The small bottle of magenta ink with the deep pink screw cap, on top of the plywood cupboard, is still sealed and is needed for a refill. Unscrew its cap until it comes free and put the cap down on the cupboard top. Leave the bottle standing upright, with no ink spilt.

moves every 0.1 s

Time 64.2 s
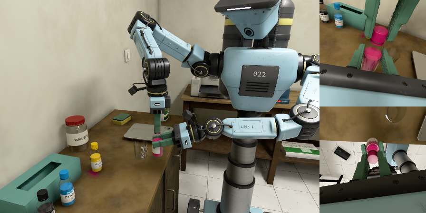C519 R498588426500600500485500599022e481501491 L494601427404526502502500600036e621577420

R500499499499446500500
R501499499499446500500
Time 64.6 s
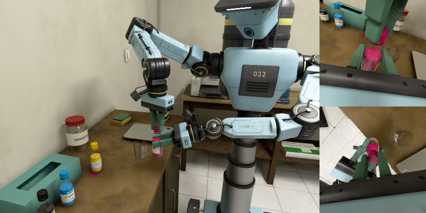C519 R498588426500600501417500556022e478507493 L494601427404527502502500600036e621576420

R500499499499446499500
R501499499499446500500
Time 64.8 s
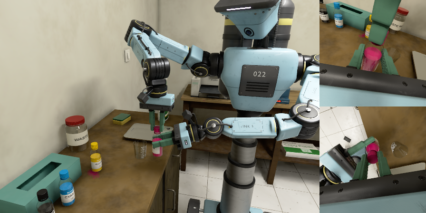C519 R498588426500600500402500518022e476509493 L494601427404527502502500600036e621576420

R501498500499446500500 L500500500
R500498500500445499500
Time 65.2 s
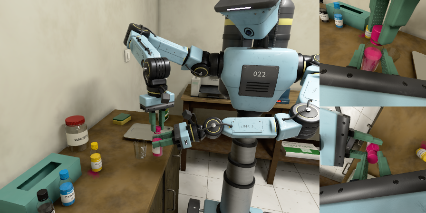C519 R498588426500600500420500439022e475512494 L494601427404527502502500600036e621576420

R500498500500446499500
R500498500500446499500
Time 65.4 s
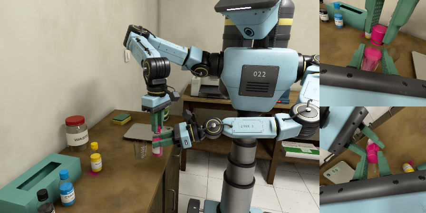C519 R498587426500600500452500413022e474513494 L494601427404527503502499600036e621576420

R500498500499446500500
R500498500499446500500
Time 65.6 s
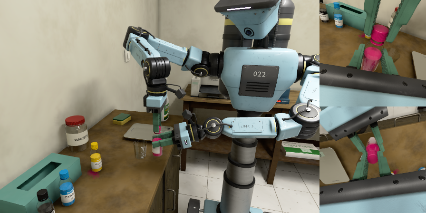C519 R498587426500600500491500400022e474514495 L494601427404526503503500600036e621576420

R500498499500445500500
R500498499500445499500
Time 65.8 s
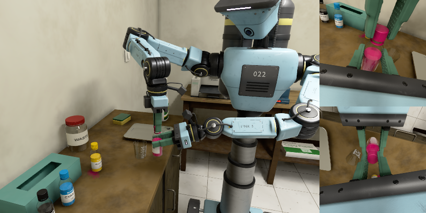C519 R498587426500600500532500405022e473515495 L494601427404526502502499600036e621576420

R500498500500446499500e497507502
R500497500500446500500
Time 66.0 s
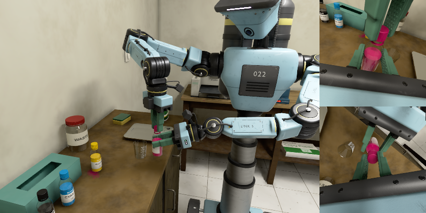C519 R498587426500600500568500426022e473517495 L494601427404526502502499600036e621576420

R500497500500446500500
R500497499500450500500
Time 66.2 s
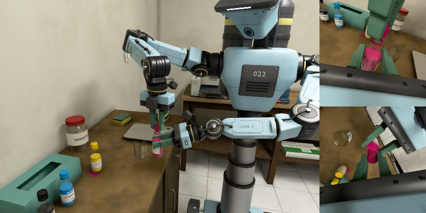C519 R498586426500600500591500459022e473517495 L494601427404526502502500600036e621576420

R500499500500469500500
R500500500500489500500
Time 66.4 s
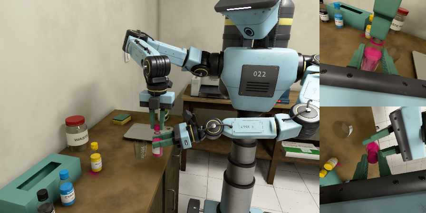C519 R498586426500600500597500476022e473518495 L494601427404526502502500600036e621576420

hold
hold
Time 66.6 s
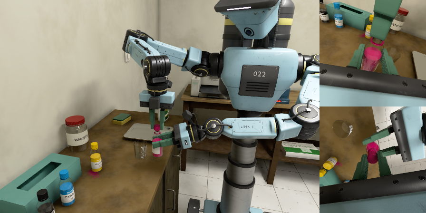C519 R498586426500600500597500477022e473518495 L494601427404526502502500600036e621576420

R500496500
R499491500
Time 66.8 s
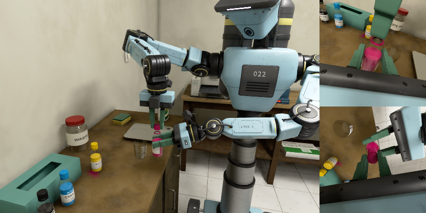C519 R498585426500600500597500476022e473517495 L494601427403526502503500600036e621576420

R498485498
R495482496500502500500
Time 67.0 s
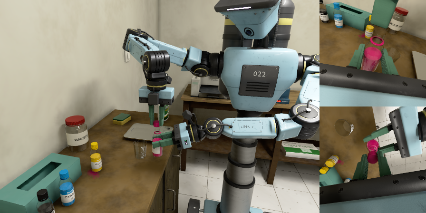C519 R497581425500600500597500476022e473516495 L494601427404526502503500600036e621576420

R487487491500509500500
R479494485500518500500
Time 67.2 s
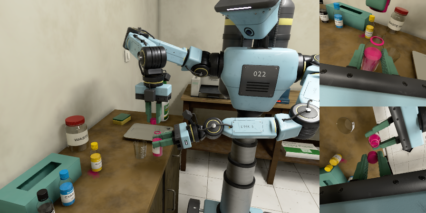C519 R493579423500600500594500467022e473515495 L494601427404526502503500600036e621576420

R471502479500526500500e503499486
R466509475500532500500e503502481
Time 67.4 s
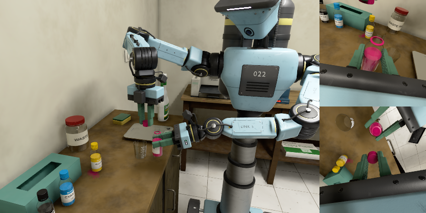C519 R487580418500600500585500447022e474515492 L494601427404526502503500600036e621576420

R469521477500535500500
R475533482500536501500
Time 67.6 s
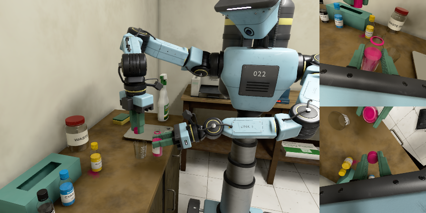C519 R480585413501600501567500426022e475516487 L494601427404526502503500600036e621576420

R485543490500537501500
R494548496500537501500
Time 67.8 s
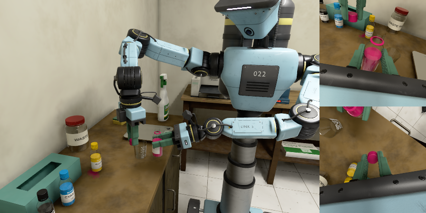C519 R478595411501600501544500410022e475518483 L494601427404526502503500600036e621576420

R499548500500535501500e503507486
R500544501500531501500e505504485
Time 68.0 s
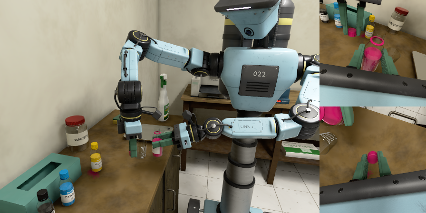C519 R477605411500600501519501402022e476519480 L494601427404526502503500600036e621576420

R500537500499525500500
R500531500499518500500
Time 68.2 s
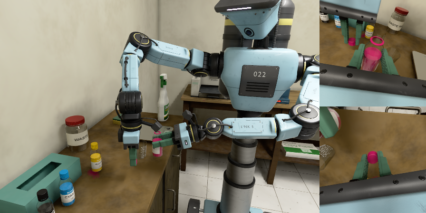C519 R478613411500600500502500400022e477521476 L494601427404526502503500600036e621576420

R500528501500509500500e503507488
R500526501e505504486
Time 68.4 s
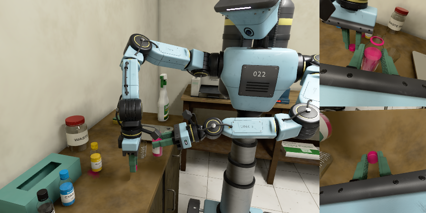C519 R478619411500600500497500400022e478523474 L494601427404526502503500600036e621576420

R501522500500500500500e504506488
R500518500e502508492
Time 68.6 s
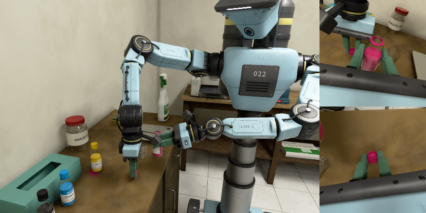C519 R478624411500600500497500400022e479524471 L494601427404526502503500600036e621576420

R499513500
R500509500500500500522
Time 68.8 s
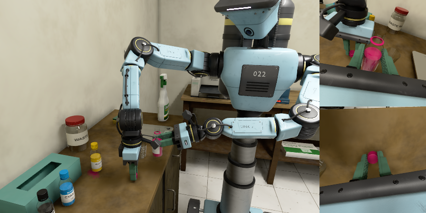C519 R477627411500600500497500400025e479526470 L494601427404526502503500600036e621576420

R501504500
hold
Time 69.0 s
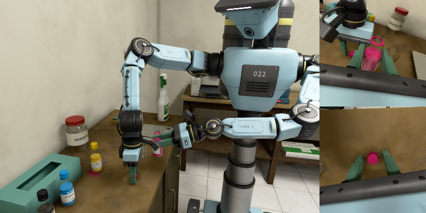C519 R478627411500600500497500400044e479526469 L494601427404526502503500600036e621576420

R500500500
hold
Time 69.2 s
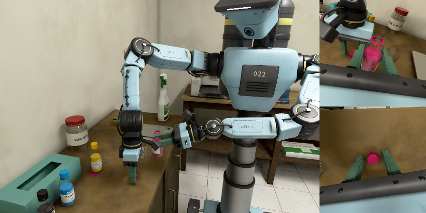C519 R478628411500600500497500400044e479526469 L494601427404526502503500600036e621576420

hold
R500494500
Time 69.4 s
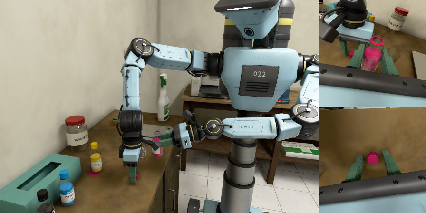C519 R478627411500600500497500400044e479526469 L494601427404526502503500600036e621576420

R500487500
R500479500500502500500
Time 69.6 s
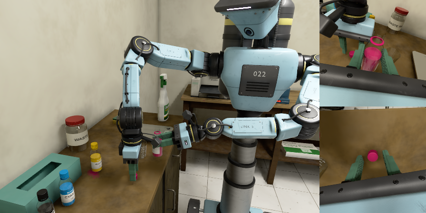C519 R478624411500600500497500400044e479525470 L494601427404526502503500600036e621576420

R500473500500504500500
R500469500500512500500
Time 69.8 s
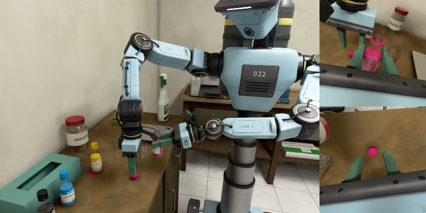C519 R478617411500600500492500400044e478522473 L494601427404526502503500600036e621576420

R500466500500522500500
R500460500500530500500
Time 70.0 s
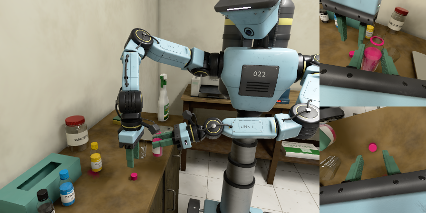C519 R478609411500600500472500404044e478518475 L494601427404526502503500600036e621576420

R500453500501535500500
R502450501501537500500e509471509
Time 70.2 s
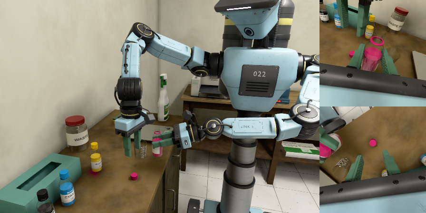C519 R478598411500600500447500415044e479512478 L494601427404526502503500600036e621576420

R504451502501538500500
R513457509501538500500
